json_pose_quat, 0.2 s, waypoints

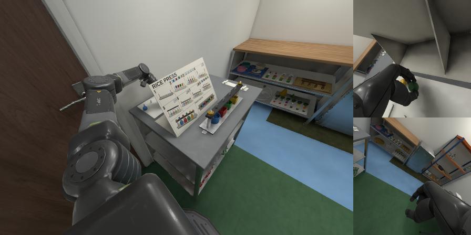R 474 -369 324, 0 0 -100, 100 0 0, 12, tips 14 28 125, 15 66 126, 6 43 74, -10 41 66, -22 39 60. L 428 643 56, 0 0 -100, -79 61 0, 20, tips 15 -30 124, 24 -65 125, 6 -66 125, -9 -40 58, -21 -40 53. Base. Head 50 41. Camera 95 66 521, 42 58 -70, 76 -64 -8
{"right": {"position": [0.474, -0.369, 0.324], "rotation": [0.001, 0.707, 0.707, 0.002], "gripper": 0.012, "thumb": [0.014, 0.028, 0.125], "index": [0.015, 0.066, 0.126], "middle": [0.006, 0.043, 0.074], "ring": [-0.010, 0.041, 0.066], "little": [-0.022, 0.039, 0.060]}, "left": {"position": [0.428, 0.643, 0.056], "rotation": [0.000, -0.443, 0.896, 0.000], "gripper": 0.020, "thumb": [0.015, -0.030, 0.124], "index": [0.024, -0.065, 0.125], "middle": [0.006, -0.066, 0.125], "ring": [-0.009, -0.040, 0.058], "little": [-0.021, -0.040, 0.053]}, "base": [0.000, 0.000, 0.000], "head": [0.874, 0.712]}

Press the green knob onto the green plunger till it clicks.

{"right": {"rotation": [0.001, 0.707, 0.707, 0.003], "thumb": [0.015, 0.028, 0.125], "little": [-0.021, 0.039, 0.059]}, "left": {"position": [0.428, 0.644, 0.056], "gripper": 0.005, "thumb": [0.016, -0.051, 0.117], "index": [0.022, -0.055, 0.122], "middle": [0.006, -0.056, 0.121], "ring": [-0.010, -0.041, 0.056], "little": [-0.021, -0.041, 0.052]}, "head": [0.872, 0.712]}
